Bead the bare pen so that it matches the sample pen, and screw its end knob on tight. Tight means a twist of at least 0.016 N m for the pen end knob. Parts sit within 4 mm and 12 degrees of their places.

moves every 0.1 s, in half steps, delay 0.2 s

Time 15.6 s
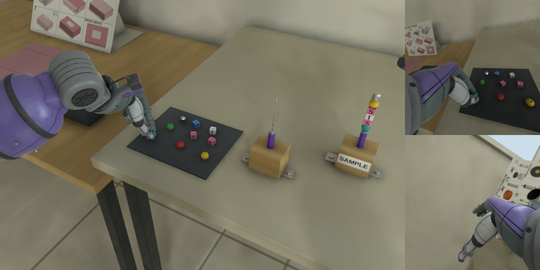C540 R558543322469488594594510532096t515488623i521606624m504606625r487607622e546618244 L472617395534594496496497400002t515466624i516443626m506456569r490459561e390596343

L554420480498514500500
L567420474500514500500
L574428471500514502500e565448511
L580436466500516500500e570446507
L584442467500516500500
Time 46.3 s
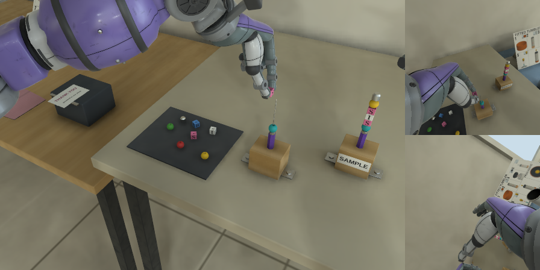C540 R558543322469488594594510532096t515488623i521606624m504606625r487607622e546618244 L526582375530593479449497414002t515467624i516443626m506456569r490459561e428557343

L502500498
L505500497
L509500495
L511500496
L511502498
L509502497
L507504497
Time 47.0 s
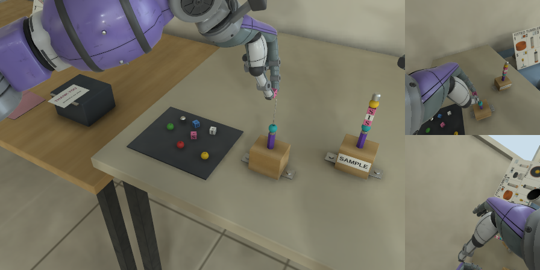C540 R558543322469488594594510532096t515488623i521606624m504606625r487607622e546618244 L527582374530593479449497414002t515467624i516443626m506456569r490459561e430557342

L505504497
L502506498
L500508500
L500508500
L500508500
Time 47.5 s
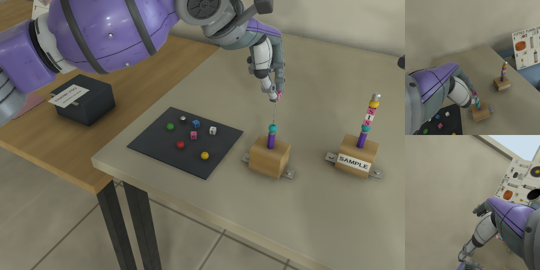C540 R558543322469488594594510532096t515488623i521606624m504606625r487607622e546618244 L529584373530593479449497414002t515467624i516443626m506456569r490459561e431557341

L500508500
L500508500
L500506500
Lt502496499r500500499
hold
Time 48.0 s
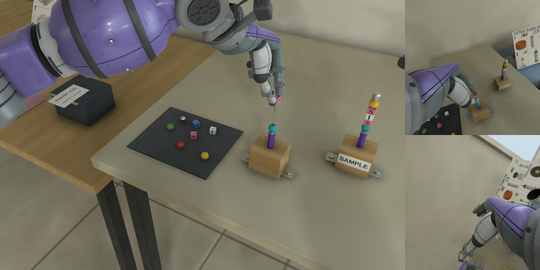C540 R558543322469488594594510532096t515488623i521606624m504606625r487607622e546618244 L529585374530593479449497414002t515467624i516443626m506456569r490459561e431558342

hold
L500516500
L500534500
L500546500
L500544500
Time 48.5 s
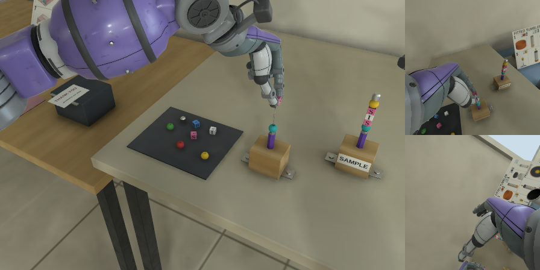C540 R558543322469488594594510532096t515488623i521606624m504606625r487607622e546618244 L529588373530593479449497414002t517467624i516443626m506456569r490459560e430560342

L500536500
L500528500
hold
hold
hold
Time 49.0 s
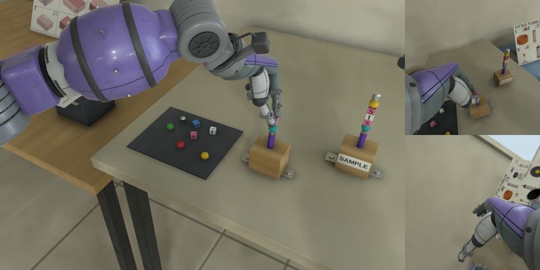C540 R558543322469488594594510532096t515488623i521606624m504606625r487607622e546618244 L529597373530593479449497414002t517467624i516443626m506456569r490459560e429565343

Lt500497500i500503499
Lt500499500i500501500
Lt500501500i500499500
Li500499500
Lt500502500i500498500
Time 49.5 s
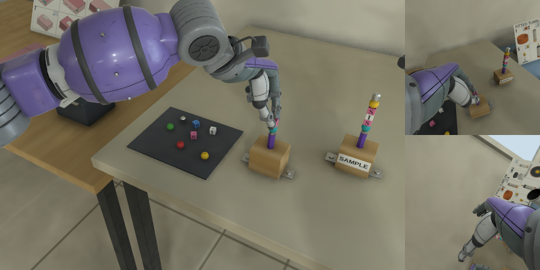C540 R558543322469488594594510532096t515488623i521606624m504606625r487607622e546618244 L529597373530593479449497414003t517468624i516443626m506456569r490459560e429565343

Lt500503500i500497500
Lt500506500i499493500m500500501r500500501
Lt499505500i499492500m500500502r500501503
Lt499502500m500501503r500501504
Lm500501503r500501504
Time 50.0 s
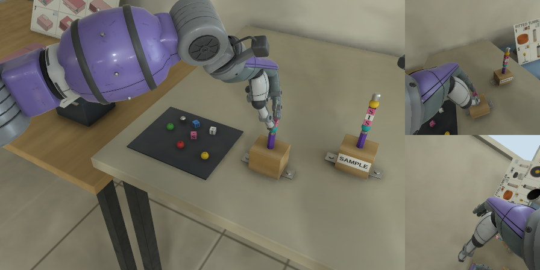C540 R558543322469488594594510532096t515488623i521606624m504606625r487607622e546618244 L529597373530593479449497414010t516472624i516438626m506456569r490459561e429565343

L493500505m500500502
L480500513i500500499m500500502
L464500524r500500501e466498513
L450502534500496500500m500500502e455498517
L438508545500492500500e446506518
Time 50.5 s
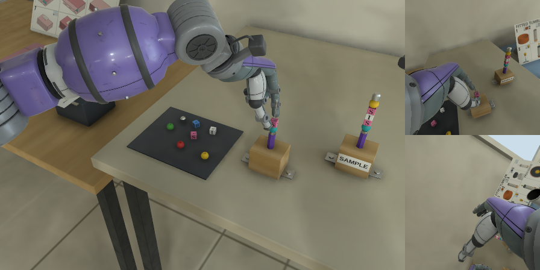C540 R558543322469488594594510532096t515488623i521606624m504606625r487607622e546618244 L526597375530593479449497414013t516473624i516434625m507457573r490460565e426565344

L431518552500490500500e441516517
L428526557500488498500e441514517
L432540556498488500500
L441548551498486500500
L455552541500486500500
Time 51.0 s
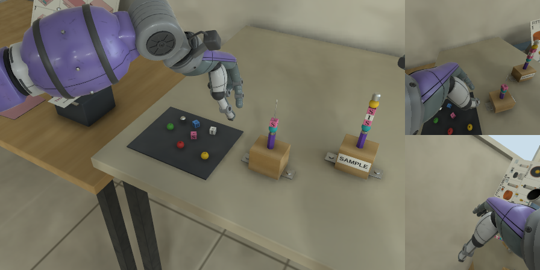C540 R558543322469488594594510532096t515488623i521606624m504606625r487607622e546618244 L510601388532593482456497410013t516473624i516434625m507457575r490460566e412568348

L469554527500486498500
L483546516500488498500
L493534507500490500500
hold
L500504500
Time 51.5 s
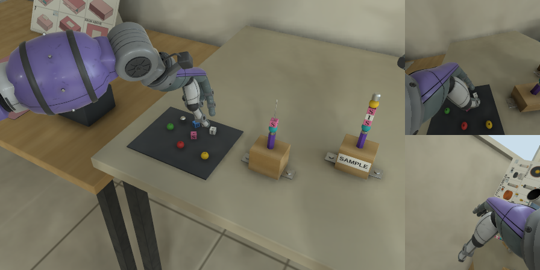C540 R558543322469488594594510532096t515488623i521606624m504606625r487607622e547618244 L501613396535592485467497406013t516473624i516434625m507457575r490460566e407575348

hold
hold
L507508509
L514518516
L514526514
L508528511
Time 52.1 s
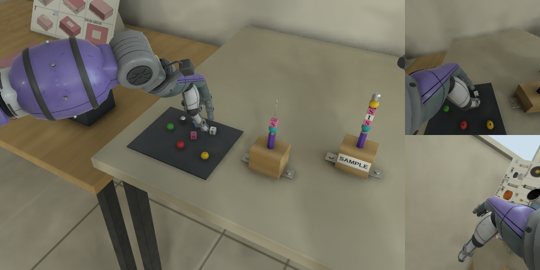C540 R558543322469488594594510532096t515488623i521606624m504606625r487607622e546618244 L501616397535592485468497405013t516473624i516434625m507457575r490460566e409576348

L503524505
L502518502
L500510500
hold
hold
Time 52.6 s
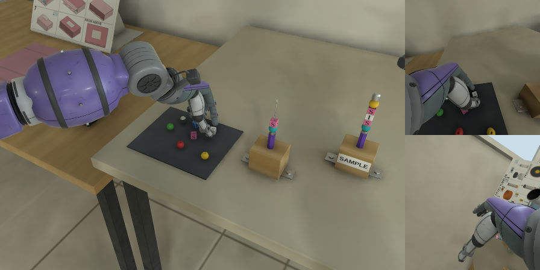C540 R558543322469488594594510532096t515488623i521606624m504606625r487607622e546618244 L503621399535592485468497405013t516473624i516434625m507457575r490460566e411578347

Lt499498500i499501500
Lt500495500i500503500
hold
Lt500496500i500504500
Lt500496500i500504500
Li500504500
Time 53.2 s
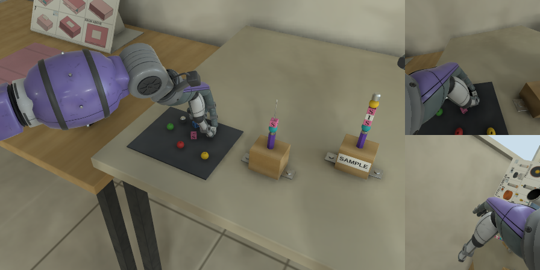C540 R558543322469488594594510532096t515488623i521606624m504606625r487607622e546618244 L503622399535592485468497405007t515469624i516436625m507457575r490460566e411578347

Lt500496500i501504500
Lt499496500i500504500
Lt499496500i500504500
Lt500497499i500503499m500500499r500500499
Lt501496498i501504498m500500497r500500497
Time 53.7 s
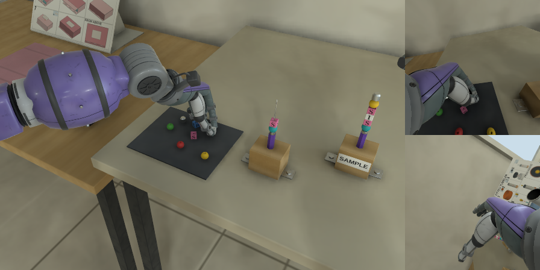C540 R558543322469488594594510532096t515488623i521606624m504606625r487607622e546618244 L503622399535592485468497405001t515465625i516441626m507457575r490460566e411578347

Lt501493498i501507498
Lm500500497r500500497
L500498500m500500497r500500497
L502484500
L502468498500502500500m500500497r500499498
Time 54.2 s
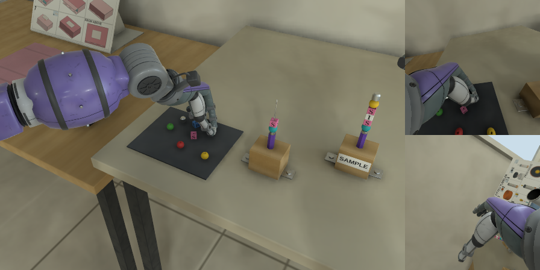C540 R558543322469488594594510532096t515488623i521606624m504606625r487607622e546618244 L503622399535592485468497405000t515464625i516441626m507457571r490460562e411578347

L505446495500504500500e501468504
L508430491500508500500e505458505
L517414482500510500500
L525406474500510500500
L536402463500512500500
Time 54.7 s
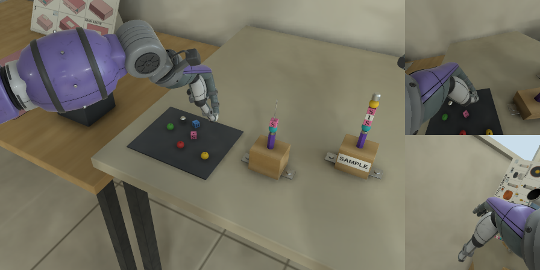C540 R558543322469488594594510532096t515488623i521606624m504606625r487607622e546618244 L505607397535592484464497407000t515464625i516441626m507457568r490459560e412571348

L544408454500512500500
L551420446500512500500
L554436440498510500500
L554456442498510500500e541468484
L549472447500510500500
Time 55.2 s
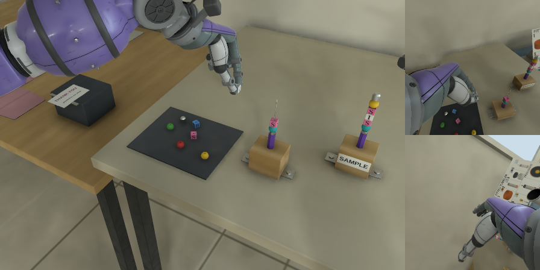C540 R558543322469488594594510532096t515488623i521606624m504606625r487607622e546618244 L516586385533592480455497411000t515464625i516441626m507457568r490459560e421560346

L539490458500508500500
L529500468500506500500
L515504484
L505502495
hold
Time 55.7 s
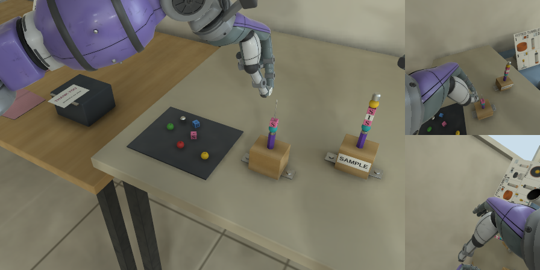C540 R558543322469488594594510532096t515488623i521606624m504606625r487607622e546618244 L525582375531592478449497414000t515464625i516441626m507457568r490459560e427557343

hold
L502500500
L507500497
L509500495
L509500493
L509500493
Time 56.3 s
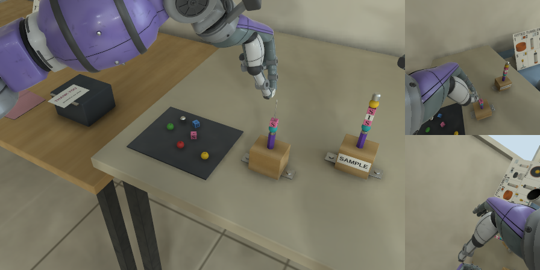C540 R558543322469488594594510532096t515488623i521606624m504606625r487607622e546618244 L526582374532592478449497414000t515464625i516441626m507457568r490459560e428557343

L509500493
L507502497
L504504499
L502508498
L502508498
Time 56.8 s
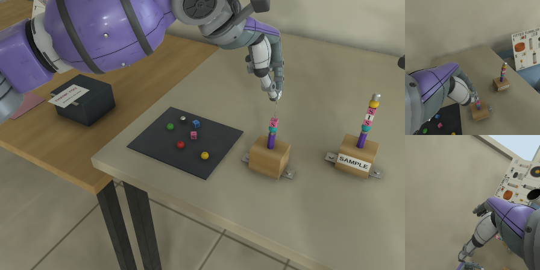C540 R558543322469488594594510532096t515488623i521606624m504606625r487607622e546618244 L528583373531592478449497414000t515464625i516441626m507457568r490459560e430557342

L500508500
L500508500
L500508500
L500508500
hold
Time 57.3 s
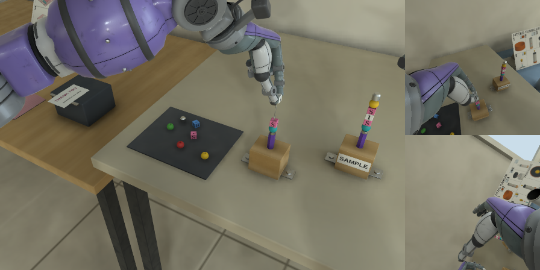C540 R558543322469488594594510532096t515488623i521606624m504606625r487607622e546618244 L528585373532592478449497414000t515464625i516441626m507457568r490459560e430558342

hold
L500500500
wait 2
L500514500
L500528500
L500534500
L500532500
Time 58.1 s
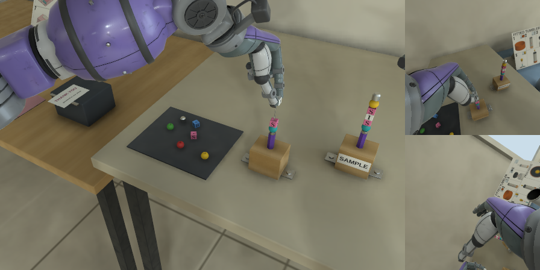C540 R558543322469488594594510532096t515488623i521606624m504606625r487607622e546618244 L528587373532592478449497414000t515464625i516441626m507457568r490459560e429560342

L500526500
L500520500
L500510500
hold
hold
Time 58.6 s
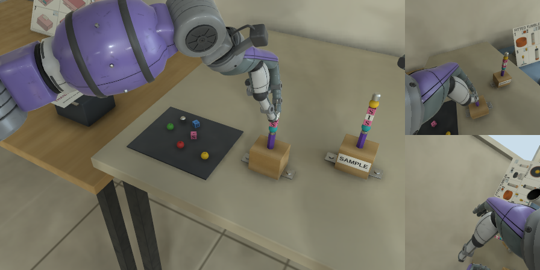C540 R558543322469488594594510532096t515488623i521606624m504606625r487607622e546618244 L528594373532592478449497414000t515464625i516441626m507457568r490459560e429564343

Lt501495499i501505499
Lt500498500i500502500
L500500500t500501500i500499500
Lt500501500
Lt500502499i500498499
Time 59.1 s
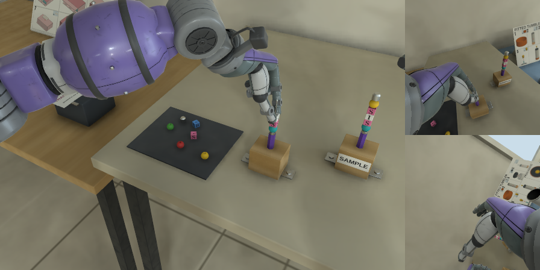C540 R558543322469488594594510532096t515488623i521606624m504606625r487607622e546618244 L528594373532592478449497414001t515465625i516441626m507457568r490459560e429564343

Lt500502500i499497500
Lt500506500i499494500m500500501r500500501
Lt500506500i499494500m500500502r500501503
Lm500501503r500501504
Li500498500m500501503r500500504
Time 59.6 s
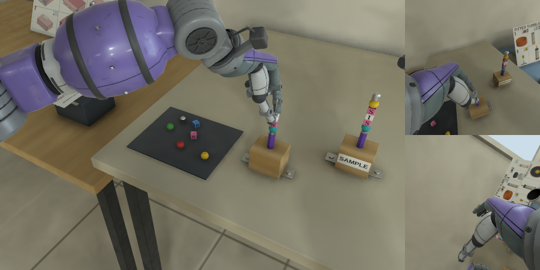C540 R558543322469488594594510532096t515488623i521606624m504606625r487607622e546618244 L528594373532592478449497414008t515469625i515436626m507457568r490459561e429564343

L493500503m499501503r500500503
L478500513m499500502e480496509
L460500524500498500500m500499502e461498514
L440504533500490500500e446502520
L425514538500482500500e434508522
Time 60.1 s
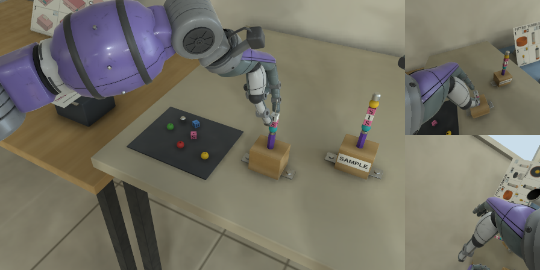C540 R558543322469488594594510532096t515488623i521606624m504606625r487607622e546618244 L526594374532592478450497414012t515473624i515433626m506458572r490460566e425563344

L414524545500474502500m500499501e424510520
L409532546500470502500e424514516
L410546544500468502500e427520512
L417552539500466502500
L435558528500468502500
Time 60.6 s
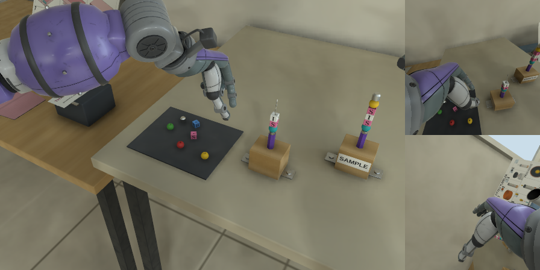C540 R558543322469488594594510532096t515488623i521606624m504606625r487607622e547618244 L505599385535593485468497405013t515473624i515433626m507456574r490460566e406567349

L452558521500468502500
L472550512500470502500
L487538506502474502500
L496522501
L500508500500496500500
